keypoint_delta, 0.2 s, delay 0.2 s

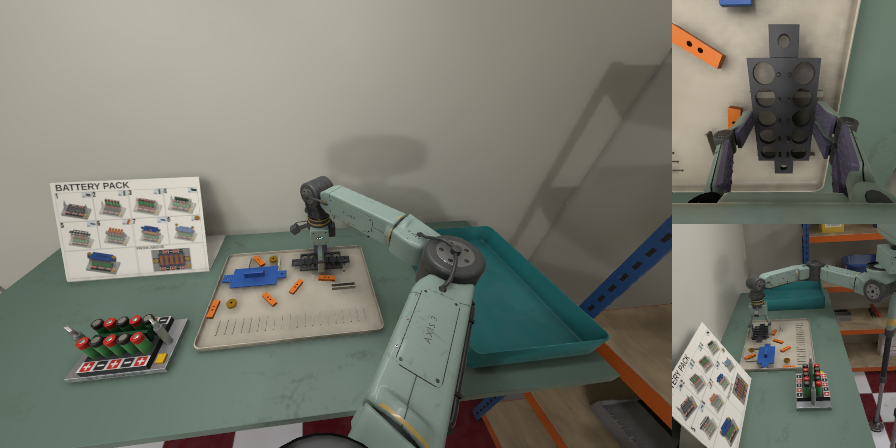R -50 530 546, 0 100 0, -10 0 100, 73. Base. Camera 560, 0 58 81, 100 0 0

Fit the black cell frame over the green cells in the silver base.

R463448476498500509500500490
